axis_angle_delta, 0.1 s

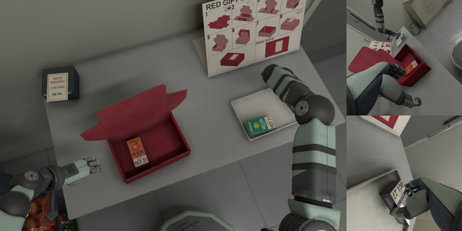R 446 -586 29, -30 -2 -95, 8 -100 -1, 49, tips 13 8 105, 18 68 105, 3 72 105, -10 67 102. L 465 218 182, 5 0 -100, -11 99 -1, 69, tips 12 1 104, 18 -80 105, 4 -80 105, -11 -81 102. Base. Camera 239 54 1038, 31 -17 -93, -44 -90 2

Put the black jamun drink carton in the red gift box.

right position: 0.0 0.0 0.0; gripper: 3.1; thumb: 0.0 1.2 -0.1; index: 0.0 -0.4 0.0; middle: 0.0 -0.5 0.0; ring: 0.0 0.0 0.0
left position: 0.0 0.0 0.0; gripper: 6.9; thumb: 0.0 0.0 0.0; index: 0.0 0.0 0.0; middle: 0.0 0.0 0.0; ring: 0.0 0.0 0.0
base: 0.0 0.0 0.0
